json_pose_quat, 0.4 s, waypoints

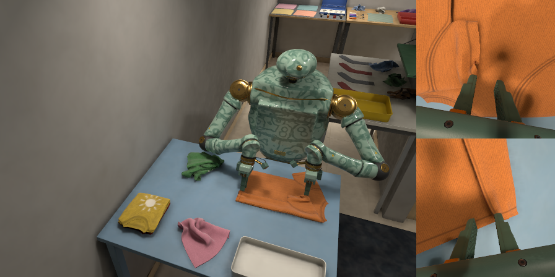R 441 -116 35, 37 0 -93, 93 0 37, 28. L 367 163 36, 19 0 -98, -98 0 -19, 28. Base. Camera 1434 99 1072, -75 -29 -60, -35 94 -2
{"right": {"position": [0.441, -0.116, 0.035], "rotation": [0.131, 0.696, 0.693, 0.132], "gripper": 0.028}, "left": {"position": [0.367, 0.163, 0.036], "rotation": [0.070, -0.705, 0.703, -0.067], "gripper": 0.028}, "base": [0.000, 0.000, 0.000]}

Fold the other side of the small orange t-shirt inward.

{"right": {"position": [0.428, -0.116, 0.052], "rotation": [0.078, 0.706, 0.700, 0.076], "gripper": 0.031}, "left": {"position": [0.366, 0.163, 0.052], "rotation": [0.036, -0.708, 0.705, -0.033], "gripper": 0.032}}
